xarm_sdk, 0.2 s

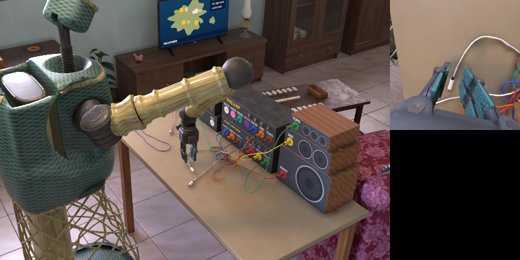R 535 -91 56, 0 -1 -100, 98 -22 0, 30. Base. Camera -527 -1670 1350, 49 70 -52, 83 -56 1
arm.set_servo_cartesian([535.3, -91.3, 55.5, -179.9, 0.5, 77.5])
arm.set_gripper_position(231)
base.move(0.0, 0.0, 0.0)

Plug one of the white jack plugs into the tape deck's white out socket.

arm.set_servo_cartesian([533.3, -94.9, 44.2, -179.9, 0.6, 77.5])
base.move(-0.1, 0.0, 0.0)
